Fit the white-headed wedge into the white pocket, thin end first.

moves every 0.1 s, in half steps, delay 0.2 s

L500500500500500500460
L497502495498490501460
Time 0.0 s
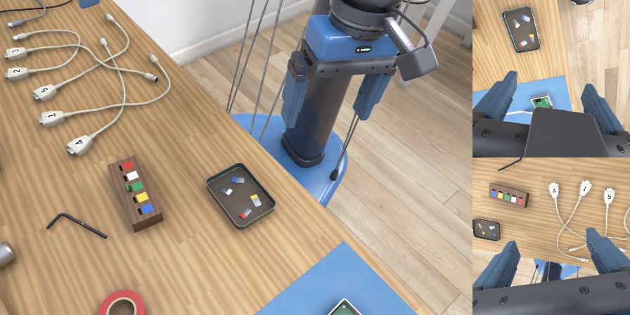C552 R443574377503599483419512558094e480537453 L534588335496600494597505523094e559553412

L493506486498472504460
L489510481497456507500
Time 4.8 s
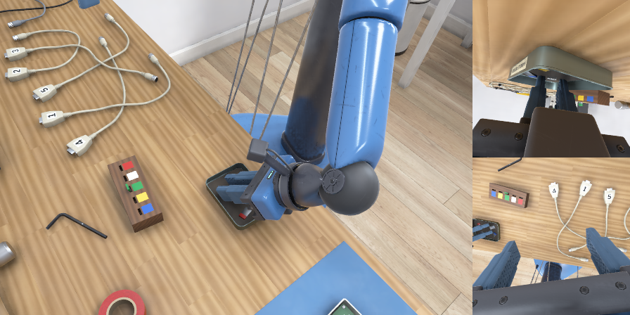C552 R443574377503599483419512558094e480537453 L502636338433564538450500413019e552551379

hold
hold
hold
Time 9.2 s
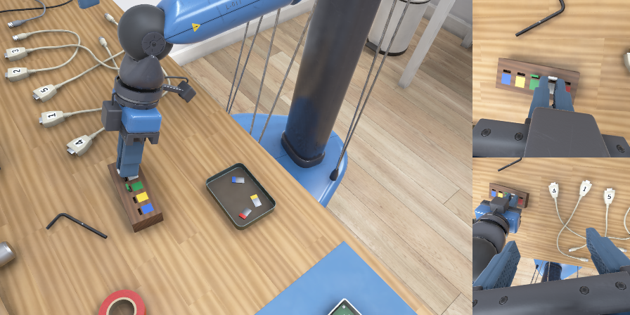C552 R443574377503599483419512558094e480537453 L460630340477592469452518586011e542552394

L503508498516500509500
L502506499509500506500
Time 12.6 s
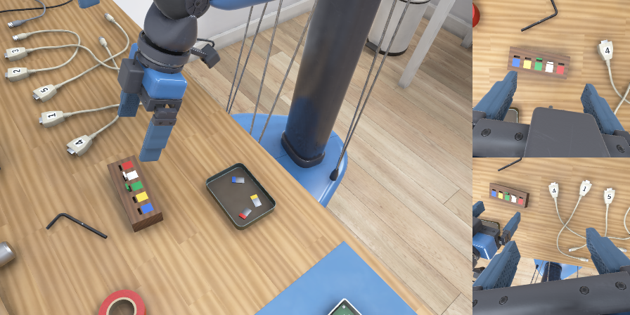C552 R443574377503599483419512558094e480537453 L467611344466591478452504588094e554554401

done
